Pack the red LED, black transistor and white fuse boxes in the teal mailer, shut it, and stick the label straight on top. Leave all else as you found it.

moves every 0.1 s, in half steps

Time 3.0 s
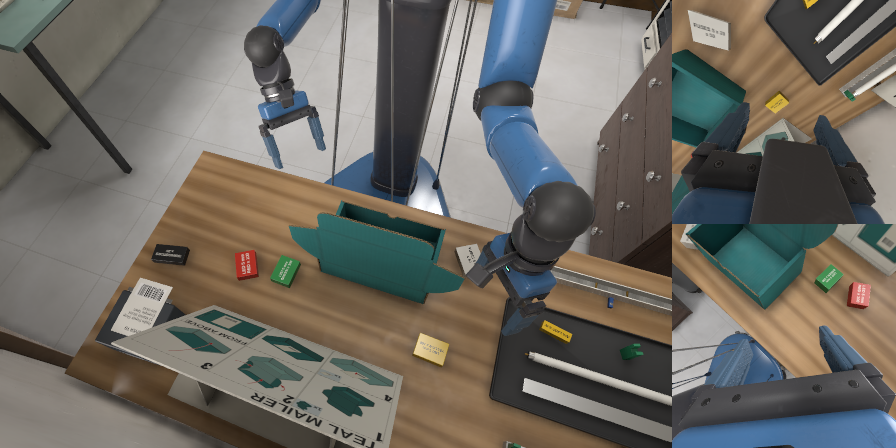C560 R475688398523581446414490449094e485645506 L560676311490598483527486405094e571648395

hold
L506498519499500509500
L515496545498502523500
L525516569499502533500
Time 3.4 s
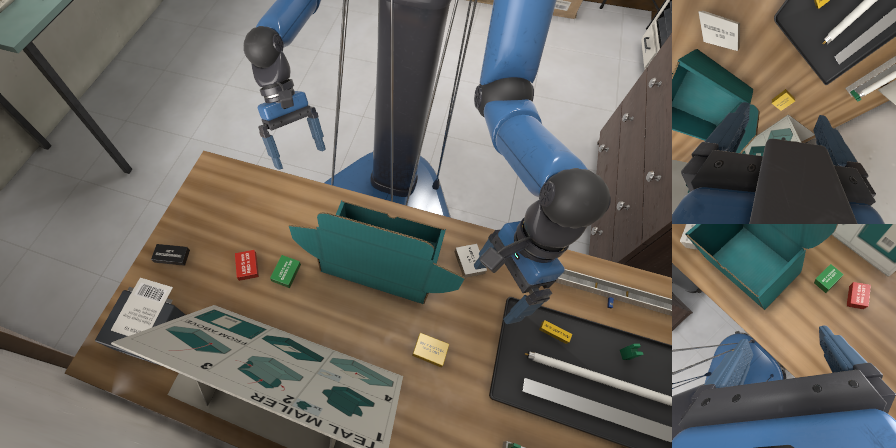C560 R474688398523581446414490449094e485645506 L562676317479596482528488405094e573649400

L527550583497502539500
L527570590496502544500
L527574590495502545500
L527572587496502544500
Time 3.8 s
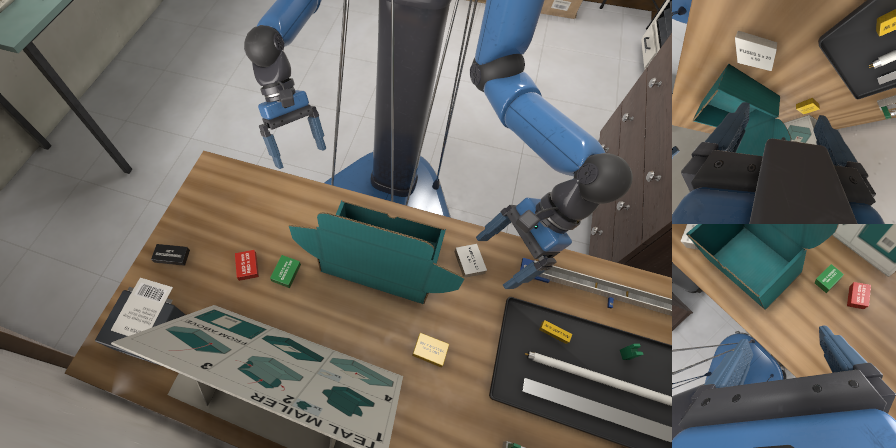C560 R475688398523581446414490449094e485645506 L569692337448583480529495404094e575653422

L526568584497502542500
L519556570498500535500
L513540551497500525500
L507522529498500513500
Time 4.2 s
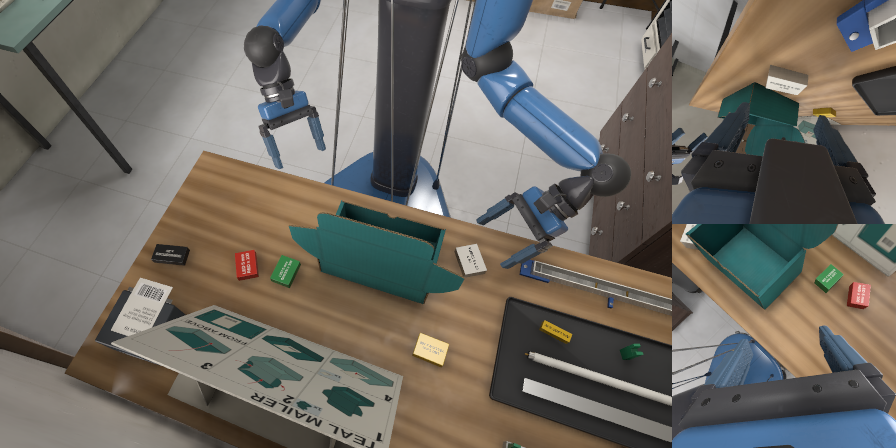C560 R475688398523581446414490449094e485645506 L572702351429567478529500404094e571654430

hold
hold
hold
L500498500500500500500
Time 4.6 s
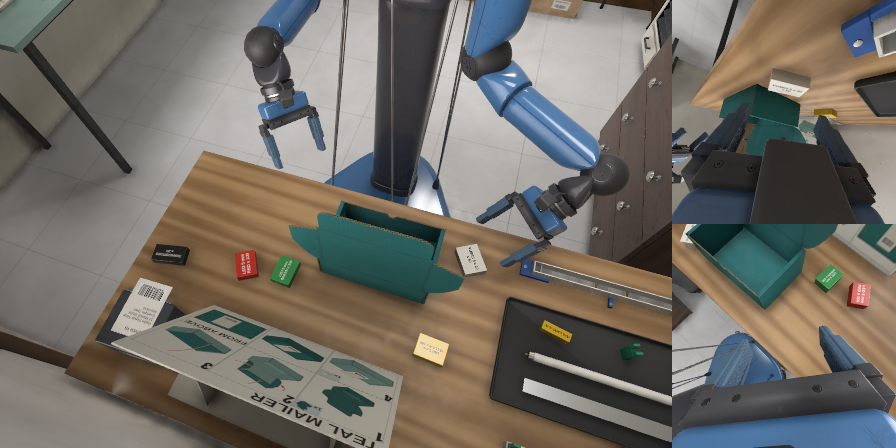C560 R475688398523581446414490449094e485645506 L572703351429567478529500404094e571654431

L498504499
L485528494
L470548487
L468552487
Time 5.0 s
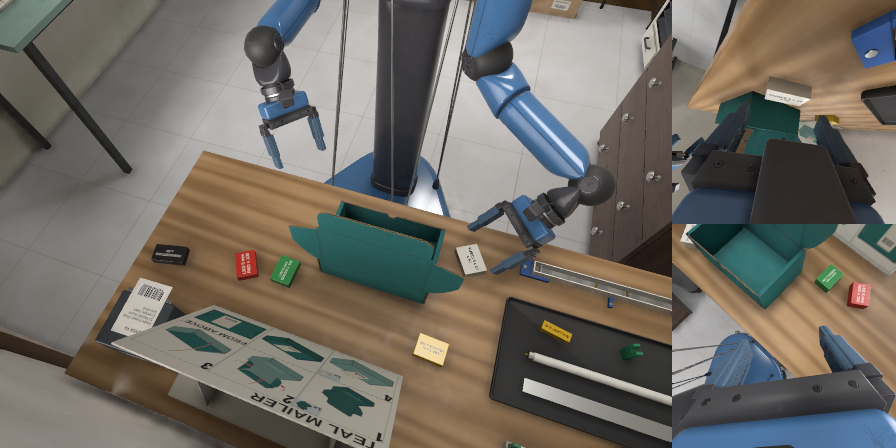C560 R475688398523581446414490449094e485645506 L569709350429567478529500404094e571654431

L471548489
L476540493
L482528495
L490514498
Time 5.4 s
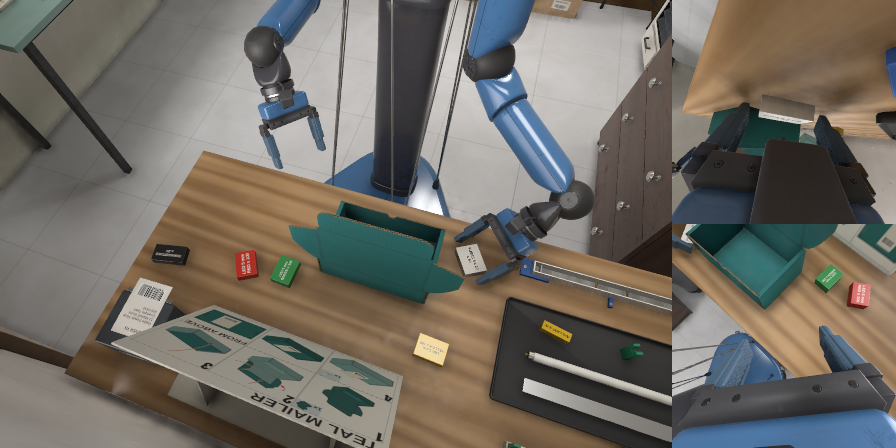C560 R475688398523581446414490449094e485645506 L563718348429567478529500404094e572654429

hold
hold
L502498501500500500460
L502500501500500500460
L500500500500500500460
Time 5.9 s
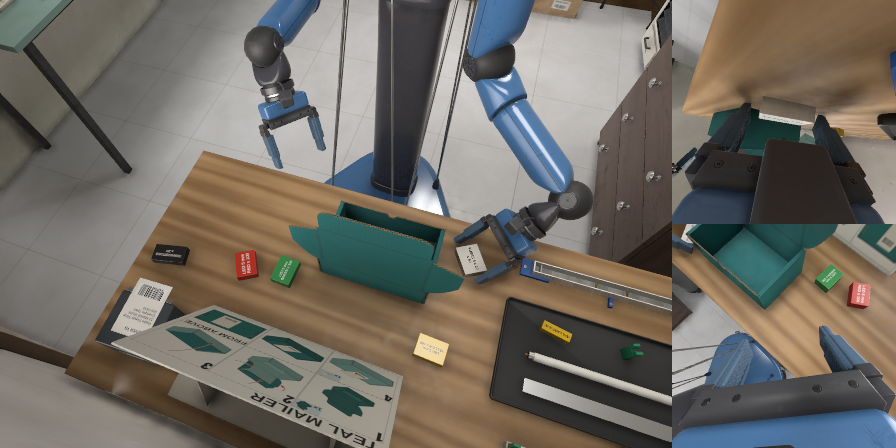C560 R475688398523581446414490449094e485645506 L563718348429567478529500404082e572654429

L500500500500500500460
L500498500500500500460
L500500500500500500490
L500500500500500500490
L498478499500500500490
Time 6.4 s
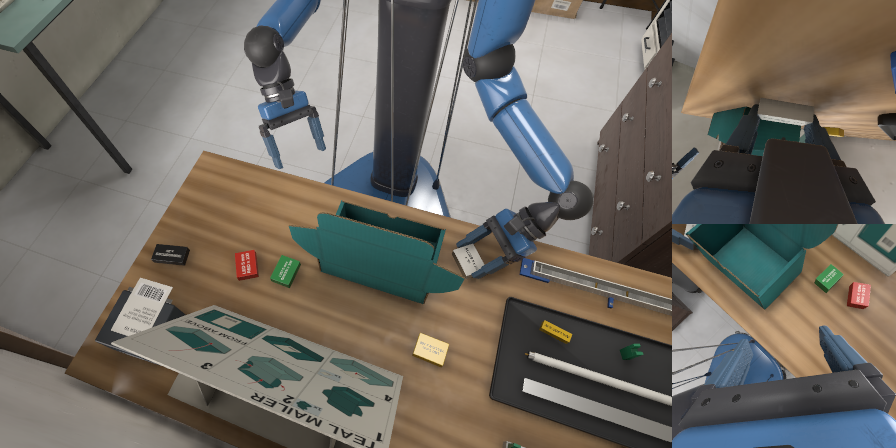C560 R475688398523581446414490449094e485645506 L563718348429567478529500404064e572654429

L497446498500502500500
L490420498500508500500
L478402497500514500500
L458402500502520501500
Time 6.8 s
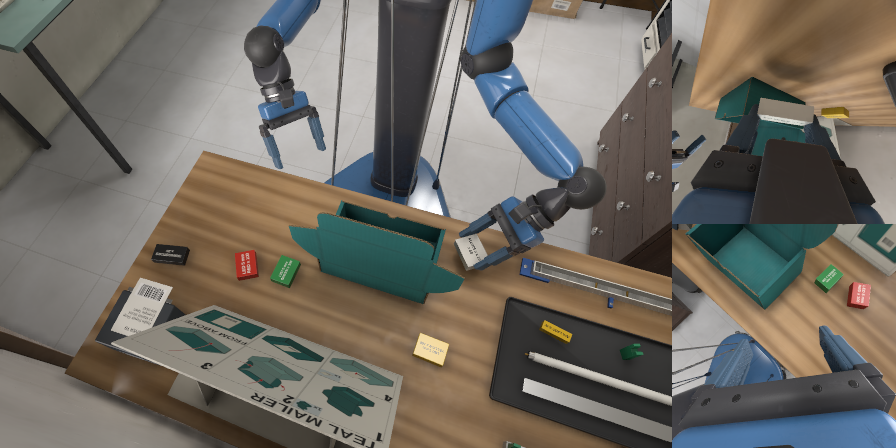C560 R475688398523581446414490449094e485645506 L561705347429567481526500403064e572654431

L436410504500526503500
L415432509500530503500
L402458514500532503500
L391484519499532502500
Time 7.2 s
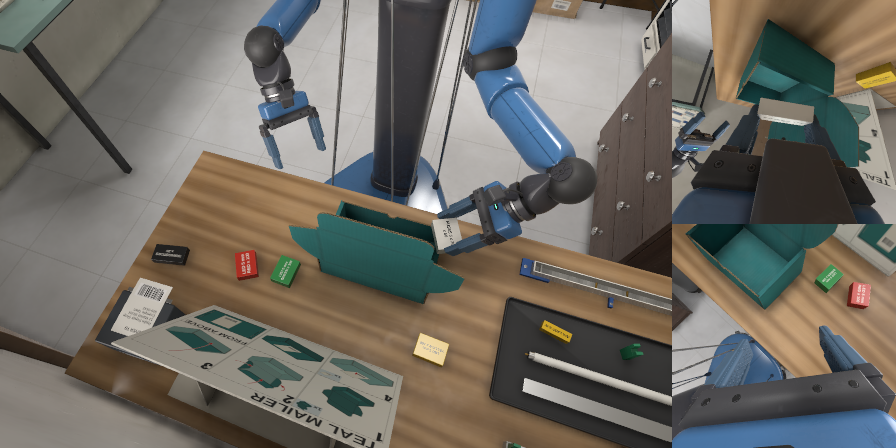C560 R475688398523581446414490449094e485645506 L546688349426567496506500400063e573654429

L389506522499530502500
L391520523502528501500
L393528523502526501500
L397532521499524502500
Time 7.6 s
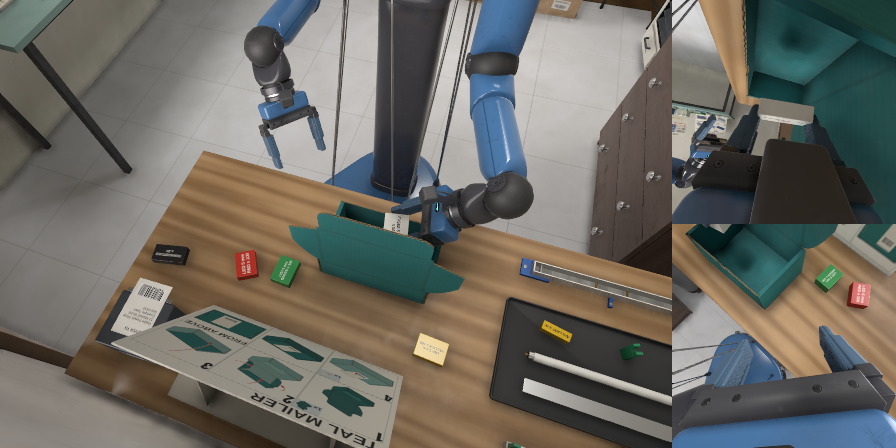C560 R475688398523581446414490449094e485645506 L522689354427567513483500401063e573654425

L403532520499524502500
L423526519500520500500
L446516514500512500500
L470508508499506502500
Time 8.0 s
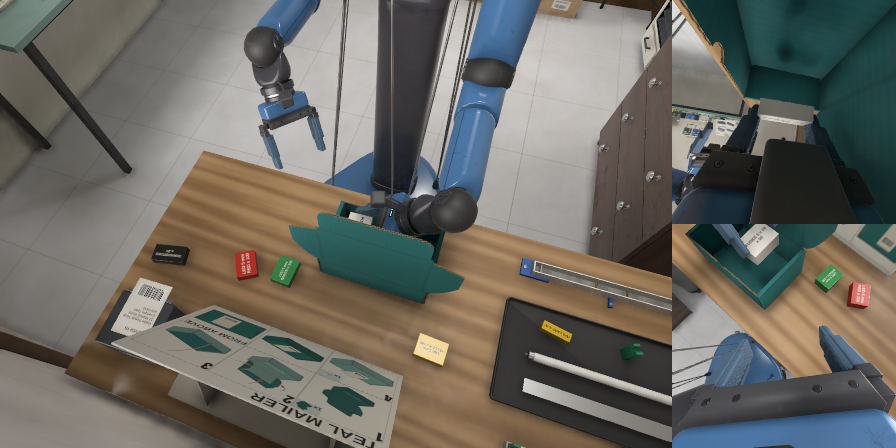C560 R475688398523581446414490449094e485645506 L502696358430567524467500406063e570653419

hold
hold
hold
hold
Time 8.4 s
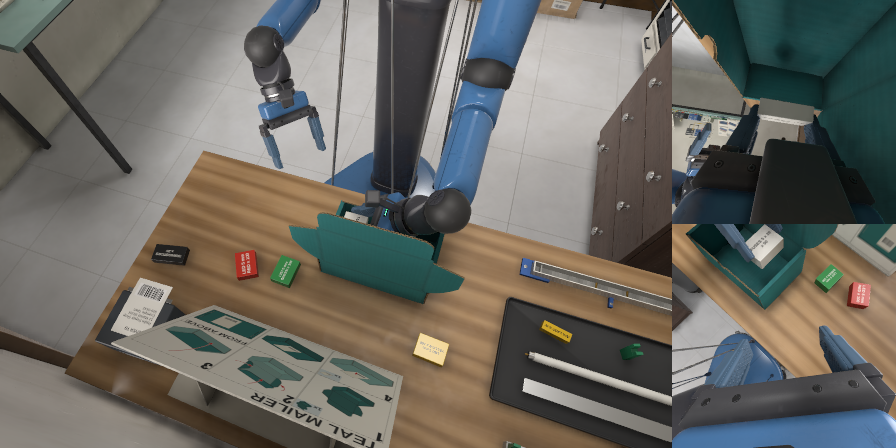C560 R475688398523581446414490449094e485645506 L500696359430567525466500406063e570653419

L497534500
L494568501
L495578504
L496574502500500500500
